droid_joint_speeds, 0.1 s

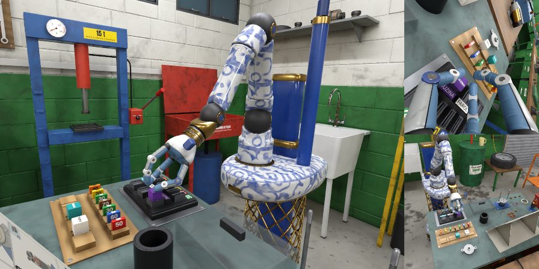R joints -34 19 -27 135 13 -22 64, 566 35 88, 78 -7 -63, 23 -90 38, 22, tips 0 -22 145, 10 7 145, -18 14 145. Torso joints 524. Base. Camera 864 528 335, -67 -71 -21, -73 68 3

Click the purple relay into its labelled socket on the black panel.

[0.55, 0.32, 0.35, -0.79, -0.30, 0.57, 0.21, 0.76, 0.000, 0.000, 0.000, 0.067, 0.029, 0.010, 0.000, 0.000, 0.000, 0.000, 0.000, 0.000, 0.00]
